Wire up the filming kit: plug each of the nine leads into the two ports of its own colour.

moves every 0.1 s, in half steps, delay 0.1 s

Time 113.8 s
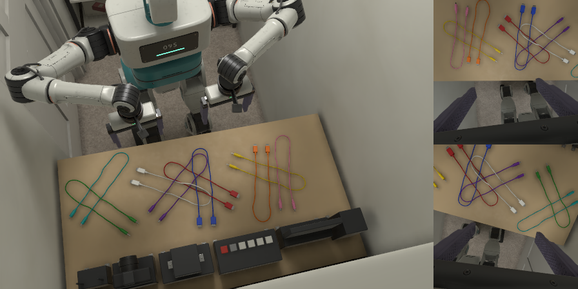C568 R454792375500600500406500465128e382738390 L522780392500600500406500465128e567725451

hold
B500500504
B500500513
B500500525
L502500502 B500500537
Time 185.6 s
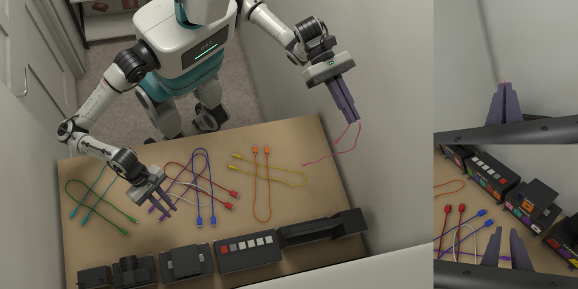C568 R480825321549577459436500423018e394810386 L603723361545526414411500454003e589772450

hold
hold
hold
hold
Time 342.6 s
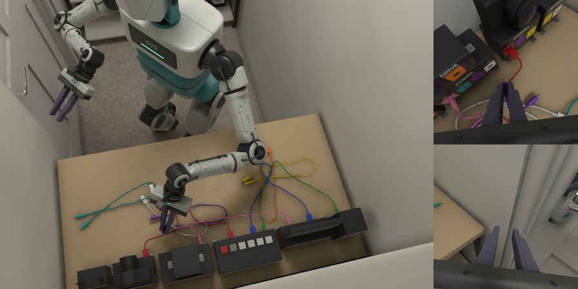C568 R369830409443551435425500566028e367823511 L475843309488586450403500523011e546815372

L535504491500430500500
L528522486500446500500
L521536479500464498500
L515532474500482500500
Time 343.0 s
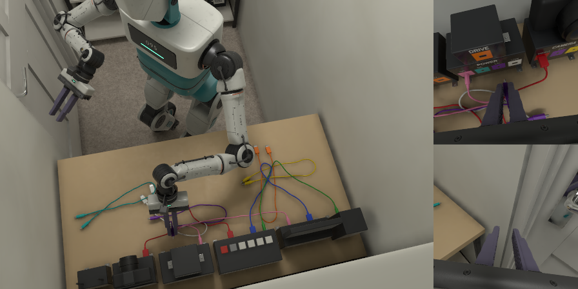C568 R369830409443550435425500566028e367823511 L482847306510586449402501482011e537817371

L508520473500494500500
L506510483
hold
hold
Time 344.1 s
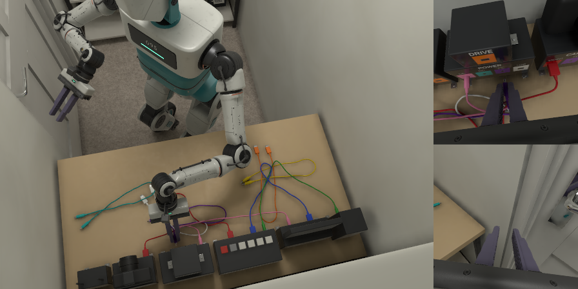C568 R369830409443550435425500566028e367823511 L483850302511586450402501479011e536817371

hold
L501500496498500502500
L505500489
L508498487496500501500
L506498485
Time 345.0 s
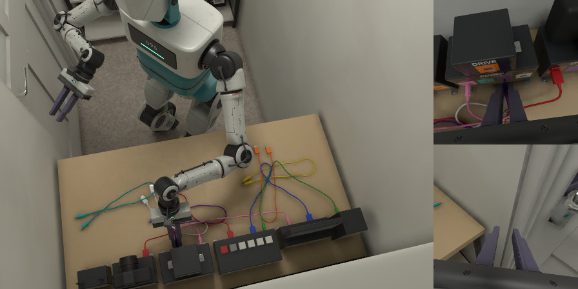C568 R369830409443550435425500566028e367823511 L484850297511585448402499479011e537817371

L504498481
L505498479
L505498475
L507498475
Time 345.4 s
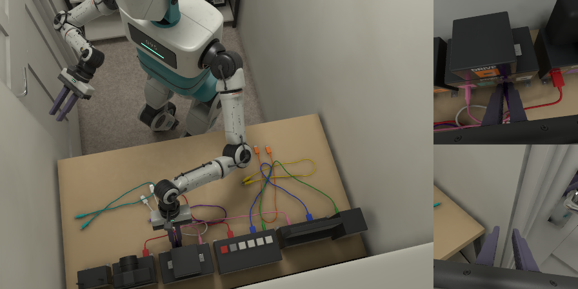C568 R369830410443550435425500566028e367823511 L485850296511586450402500479011e536816370

L505498477
hold
hold
hold
L504498487
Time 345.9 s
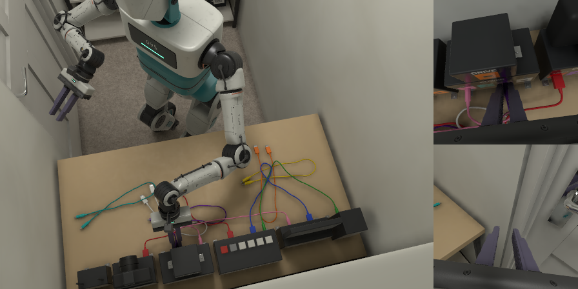C568 R369830410443550435425500566028e367823511 L485850295511586450402500479011e536815370

L503500494
L502500500
L501500504
hold
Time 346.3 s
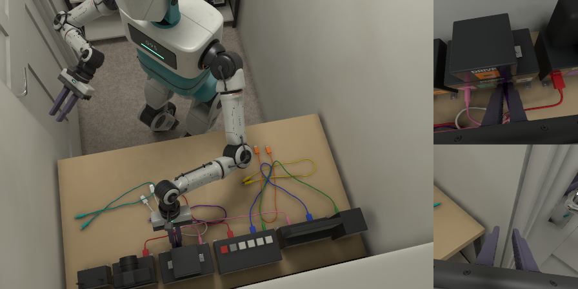C568 R369830409443551435425500566028e367823511 L485850295510585448402499479011e537816370

hold
hold
L500500500500500500500
hold
hold
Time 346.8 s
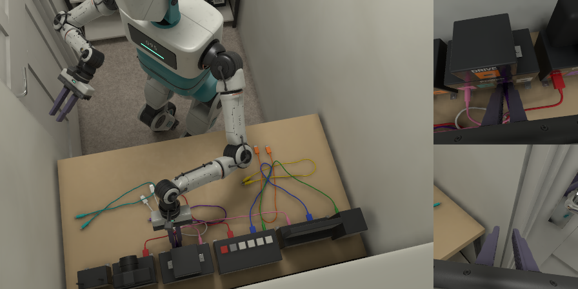C568 R369830409443550435425500566028e367823511 L485850295510584448402499479011e537816370

hold
L500500502500500500510
L500500502500500500509
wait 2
L500498500
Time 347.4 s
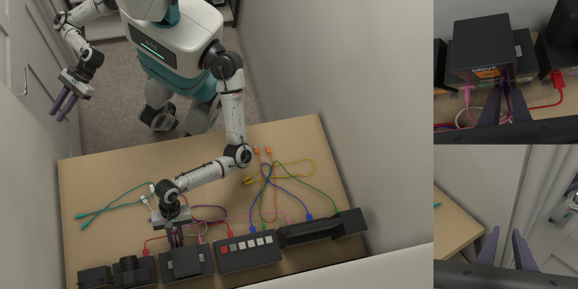C568 R369830409443550435425500566028e367823511 L485850296510584448402499479020e537816371

L500492502
L499482508
L496462513
L492442517502504500500
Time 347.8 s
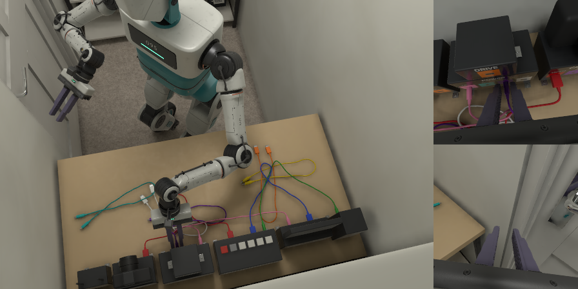C568 R369830409443550435425500566028e367823511 L484845297510584447402499479020e537815370

L485450520502520500500
L479470523504536499500
L471490528506554499500
L462502531506566499500
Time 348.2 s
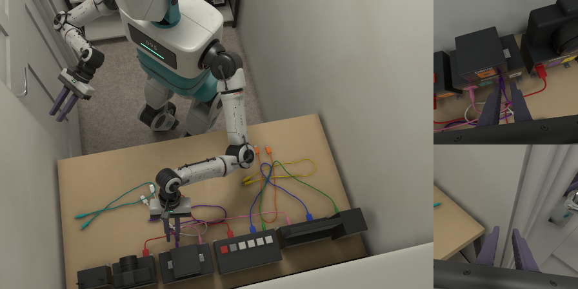C568 R369830409443550435425500566028e367823511 L480838302497586449400500505020e541813369

L460506536508572499500
L461508538508574497500
L461506540506574497500
L461508542505574495500
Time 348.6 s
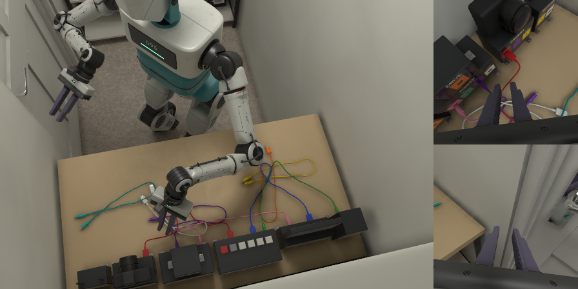C568 R369830409443550435425500566028e367823511 L471839311473588462418500557020e548812370

L463506539505574495500
L465506539505574495500
L471506536503568496500
L474504534501558496500
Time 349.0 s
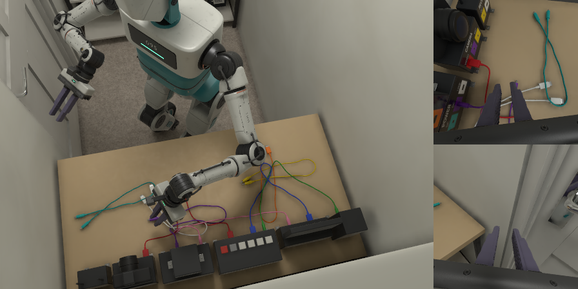C568 R369830409443550435425500566028e367823511 L463841319461591483459500591020e547810369

L483504522501540496500
L491502511500520498500
L497500504500508500500
hold
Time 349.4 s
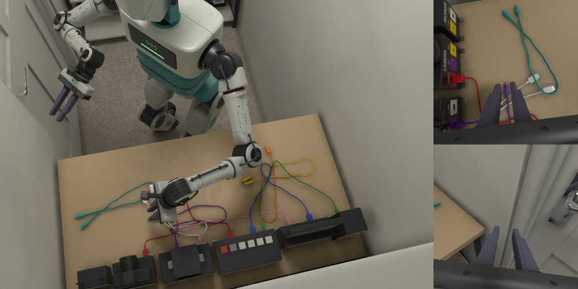C568 R369830409443550435425500566028e367823511 L461841322460591491479500598020e544809368

hold
L491508495500502500500
L483518492500504498500
L485538494
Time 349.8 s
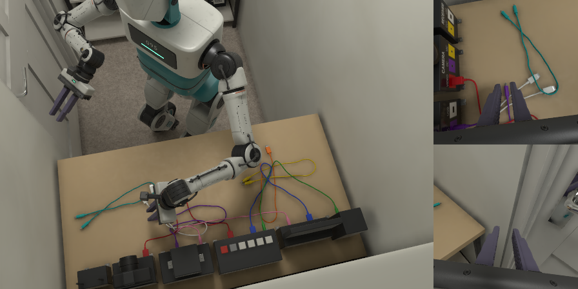C568 R369830409443550435425500566028e367823511 L459843322461592492480500598020e542809367

L494556497
L500566500
L500562500
L502542500
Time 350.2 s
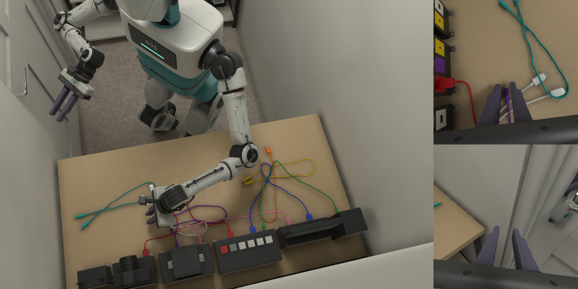C568 R369830409443551435425500566028e367823511 L458856321461592492481500598020e542814370

L504522499
L508506501
L514500502
L514500502
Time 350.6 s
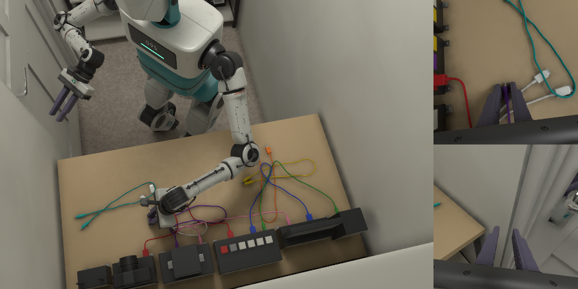C568 R369830409443550435425500566028e367823511 L460859321461592492480500598020e544815371

L510500503
hold
hold
hold
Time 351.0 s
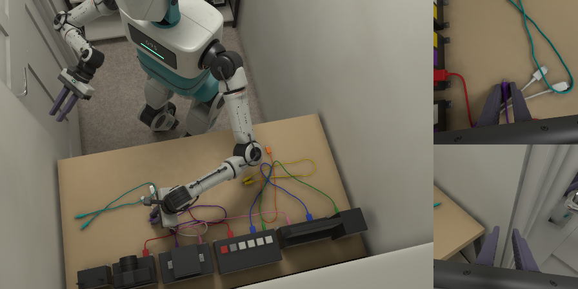C568 R369830409443550435425500566028e367823511 L461859322461592492480500598020e546814371

hold
L502500498
L502500498500500500480
hold
L502500500
hold
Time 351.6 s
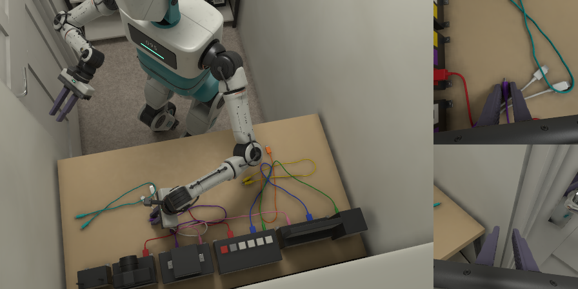C568 R369830409443550435425500566028e367823511 L461859321461592492480500598020e546814371

hold
hold
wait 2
L502492500
L504478501
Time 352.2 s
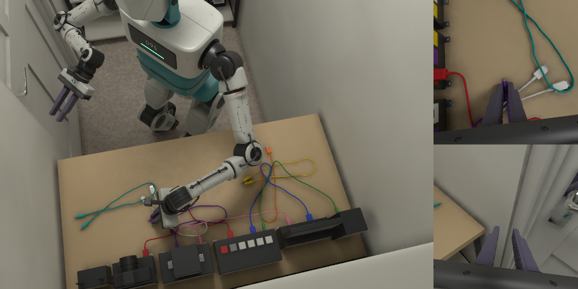C568 R369830409443550435425500566028e367823511 L462858321461592492480500598011e546814371

L508454501
L510434501500498502500
L503438496500488502500
L494454489500474500500
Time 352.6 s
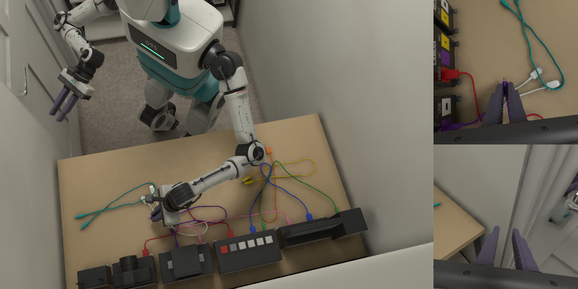C568 R369830409443550435425500566028e367823511 L463847321460591490476500597011e547810370

L479474479500454502500
L469492468498438502500
L465502464498432502500
L465502462496428503500
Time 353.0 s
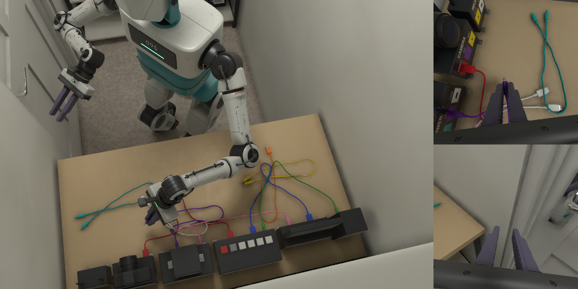C568 R369830409443551435425500566028e367823511 L458843315467591475439500579011e539812368

L465500462496426503500
L467500464496424503500
L467502466496424503500
L469502466496426503500
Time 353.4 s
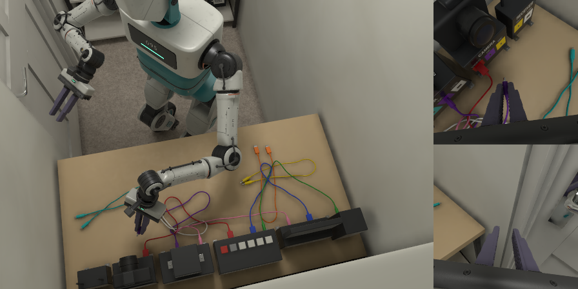C568 R369830409443550435425500566028e367823511 L450844307485590458406500533011e521813367

L471502467496430501500
L474506471496434501500
L482522470496450501500
L492536467496468501500
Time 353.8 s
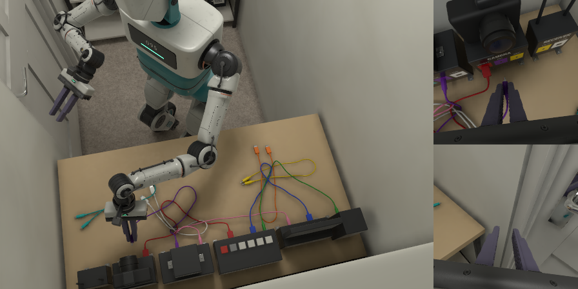C568 R369830409443550435425500566028e367823511 L445846300506589454401500486011e502808368

L499532466498484500500
L502520471
L504508483
hold
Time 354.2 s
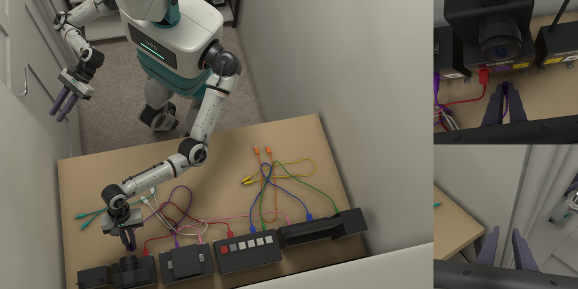C568 R369830409443550435425500566028e367823511 L445851294510588454402500479011e498806369

hold
hold
L500500498
L501500494
L503498490498500500500
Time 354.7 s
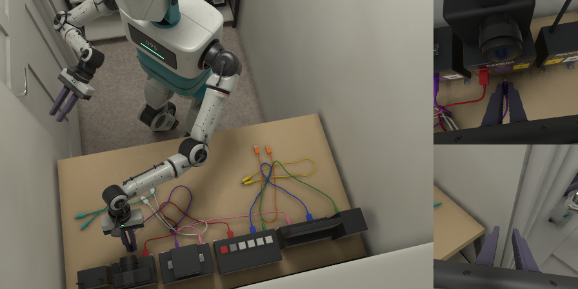C568 R369830409443550435425500566028e367823511 L445851294510588454402500479011e498806369

L504498487
L506498485498498500500
L506498483
L504500485
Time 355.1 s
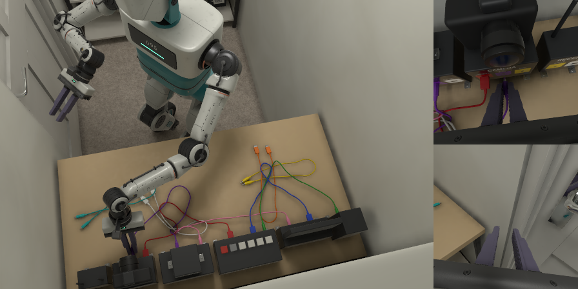C568 R369830409443550435425500566028e367823511 L446851291510588453402500478011e498805368

L502500486
L504498483
L504498481
L505498477
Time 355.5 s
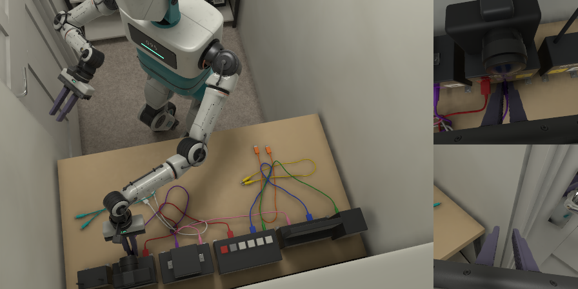C568 R369830410443550435425500566028e367823511 L447851289510588454402500478011e496802368

L504498473
L506498471
L505498475
hold
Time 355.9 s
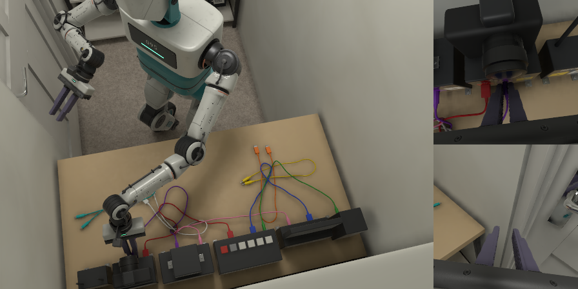C568 R369829410443550435425500566028e367823511 L447850288510589456402500478011e495801368

hold
L504498485
L501500492
L500500498
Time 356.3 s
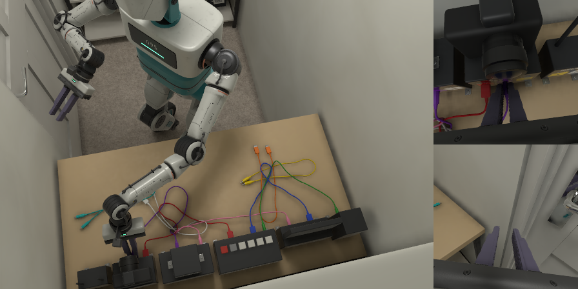C568 R369830410443550435425500566028e367823511 L447851288510589455402500478011e496802368

L500500502
L500500502
hold
hold
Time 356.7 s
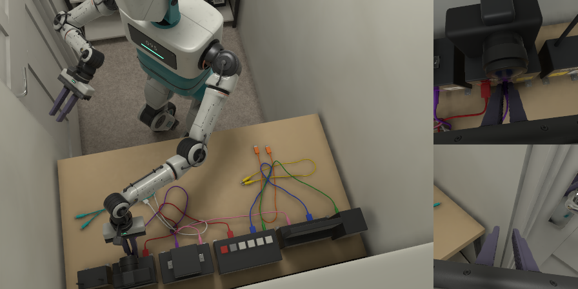C568 R369830409443551435425500566028e367823511 L447851288510588453402499478011e497803368

L500500502500500500510
L501500504500500500509
hold
hold
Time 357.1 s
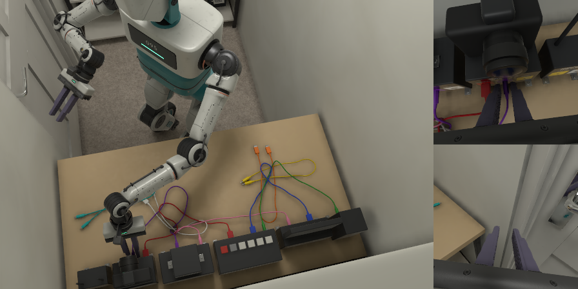C568 R369830409443550435425500566028e367823511 L447851288510588453402499479021e497803368

L498496500
L498486502
L497468508500502500500
L494448515500504500500e507484489
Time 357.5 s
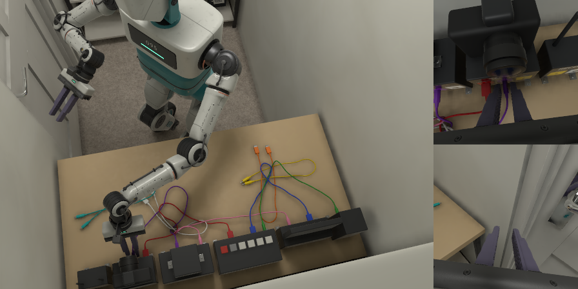C568 R369830409443551435425500566028e367823511 L447847289509588453402499479020e497803367

L481446523500512500500
L464462529502528500500
L443484538504546497500
L425498546504560497500
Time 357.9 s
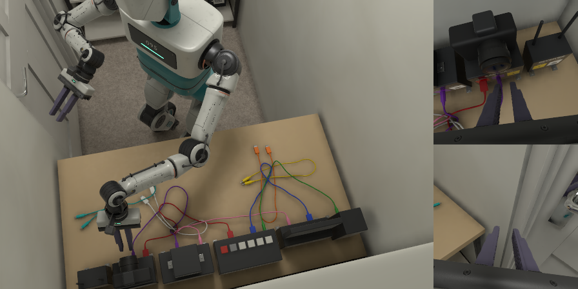C568 R369830409443550435425500566028e367823511 L439839295500588453400500500020e499802367

L414506554504568499500
L411506556504572499500
L411506558504574499500
L413506558506574497500
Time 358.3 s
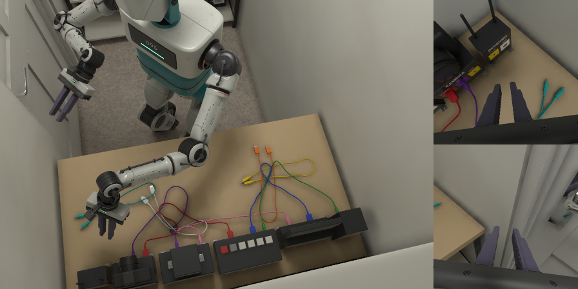C568 R369830409443550435425500566028e367823511 L420840307477589462414500551020e497804368

L415506558504572497500
L415504560502572498500
L423504557502568498500
L434502547502558498500
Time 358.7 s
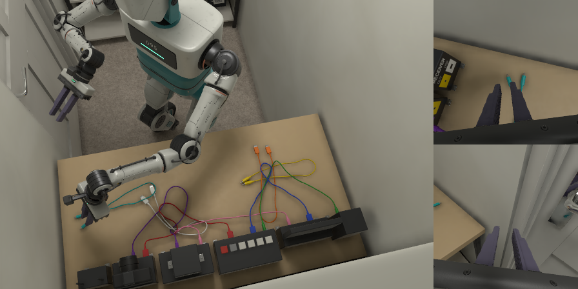C568 R369830409443550435425500566028e367823511 L401841320464591480453500588020e488799370

L452504535502544498500
L472502520500526500500
L489500510500510500500
hold
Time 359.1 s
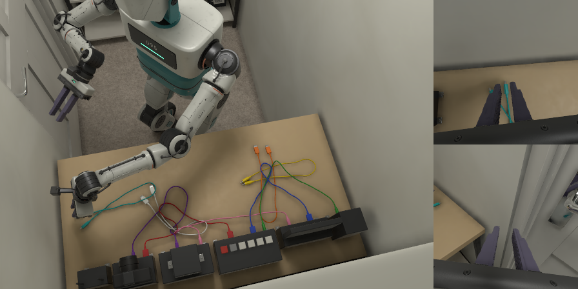C568 R369830409443550435425500566028e367823511 L394841325461591489473500596020e482795372

L500500500500500500500
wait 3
L501506496
L503516492500502500500
L503536494
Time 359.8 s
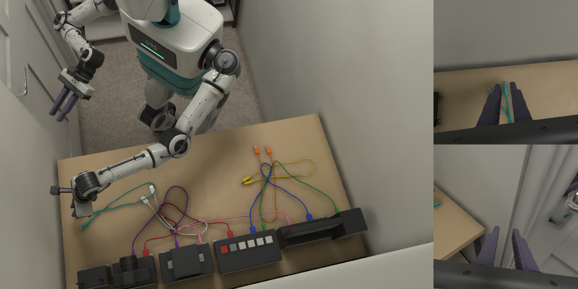C568 R369830409443550435425500566028e367823511 L394842325461591489473500596020e482795372

L502554500
L500564500
L500560500
L500544500
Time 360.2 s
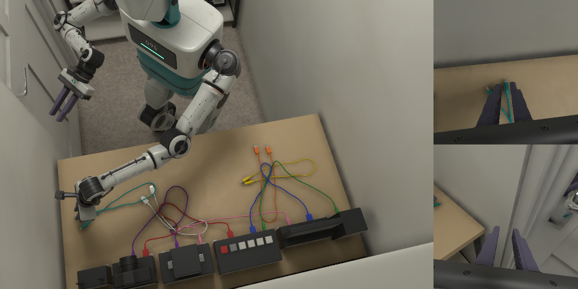C568 R369830409443551435425500566028e367823511 L395854324461592490474500597020e482800374

L500522500
L500508500
hold
hold
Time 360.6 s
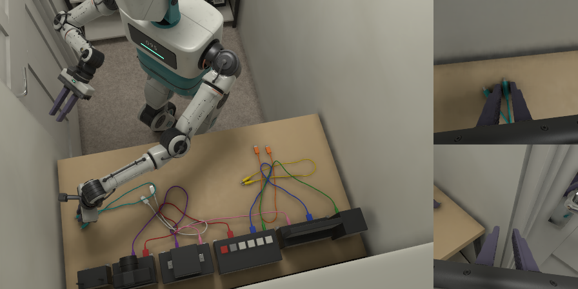C568 R369830409443550435425500566028e367823511 L395859324461591489474500597020e482801375

L500500500500500500480
hold
hold
hold
hold
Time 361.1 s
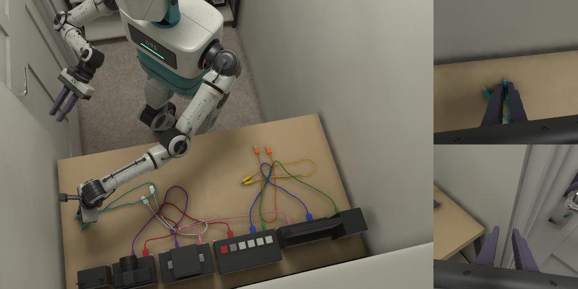C568 R369830409443550435425500566028e367823511 L395859324461591489474500597011e482801375

hold
L502490500
L504476501
L510452503
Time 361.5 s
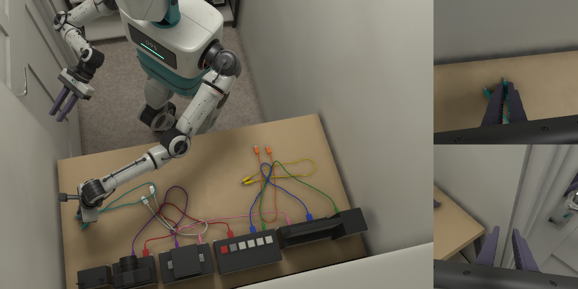C568 R369830409443550435425500566028e367823511 L395856324461591489474500597011e483801374

L519434504500496500500e527492478
L536440499500488500500
L556458493500478500500
L583480485502464502500
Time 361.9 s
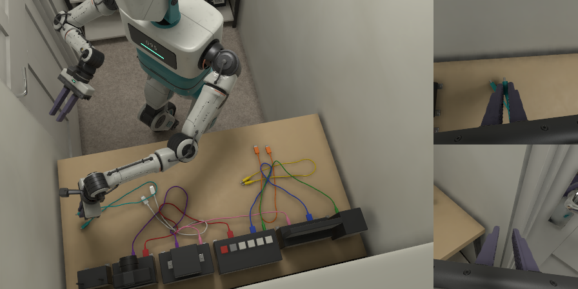C568 R369830409443551435425500566028e367823511 L403844324462591485465501594011e492802370

L606492480502450502500
L622500480500442502500
L626502479500440500500
L628504479500440500500
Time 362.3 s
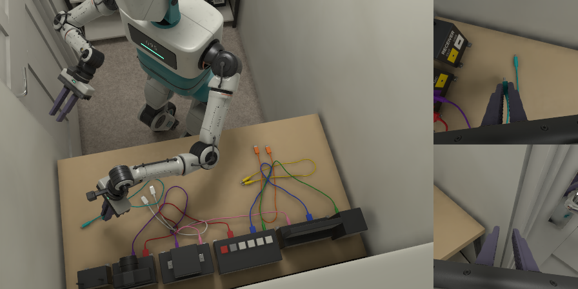C568 R369830409443550435424500566028e367823511 L428843320469590470431500572011e512812368

L630502477500440500500
L630502479500440500500
L631502481500440500500
L631504481500440498500
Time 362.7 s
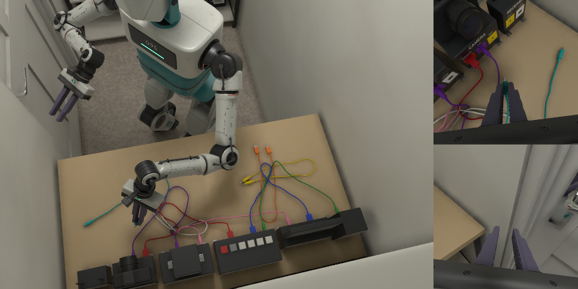C568 R369830409443550435425500566028e367823511 L457843316484590459406499535011e528817370

L630504479500440498500
L627504481500440498500
L619508482500446500500
L594522477500458498500e544500510
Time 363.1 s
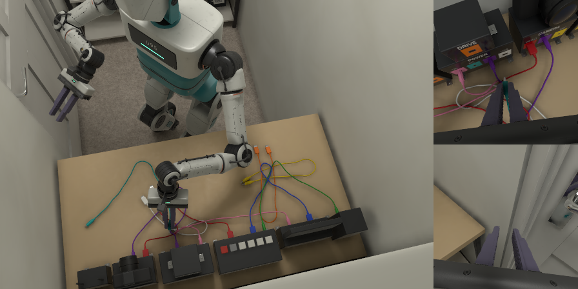C568 R369830409443550435425500566028e367823511 L484844312503590456400499492011e541819373

L563536473500472498500
L534532471500486498500
L516520472
L506508483
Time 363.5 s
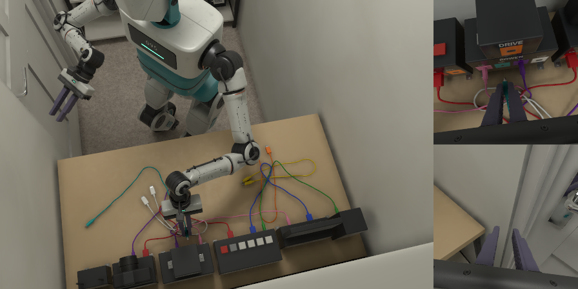C568 R369830409443550435425500566028e367823511 L493850306510590457402500478011e544818374

hold
hold
hold
L500502498
L501502494
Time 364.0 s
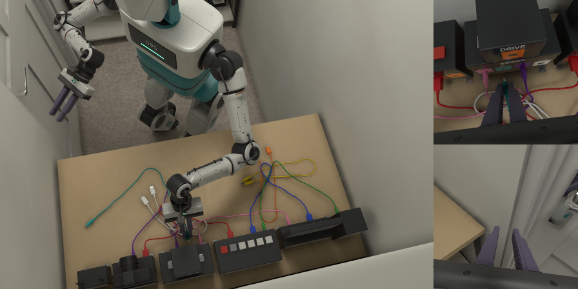C568 R369830409443550435425500566028e367823511 L494851305510590457402500479011e544818374

L501500490
L500498488500500502500
L502498488
L502498486498500500500
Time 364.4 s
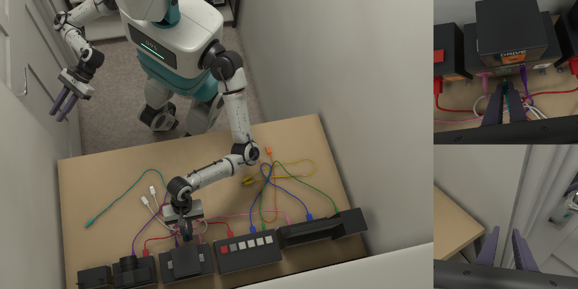C568 R369830409443550435425500566028e367823511 L494851303509590457402500479011e544818373

L502500486
L502502486
L502500486
L502500486
